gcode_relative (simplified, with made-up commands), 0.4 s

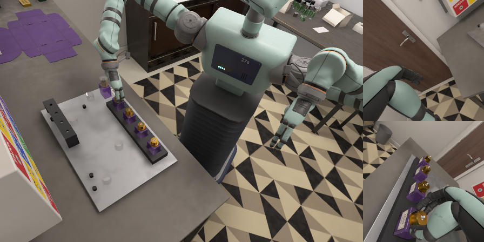R 411 -351 88, 2 0 -100, 64 77 1, 27, tips 13 19 104, 22 57 105, 5 59 104. L 413 227 310, 0 0 -100, -100 0 0, 81, tips 13 10 103, 18 -89 104, 3 -90 105. Base. Camera 905 119 784, -60 -22 -77, -49 86 14

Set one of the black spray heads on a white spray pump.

T1 G91 G1 X6.9 Y-10.9 Z26.3 A0.0 B0.0 C0.4 S35.0
T1 M100 (thumb) 0.0 1.4 0.0
T1 M100 (index) -0.8 0.9 0.0
T1 M100 (middle) 0.0 -1.6 1.3
T2 G91 G1 X-0.3 Y0.1 Z0.1
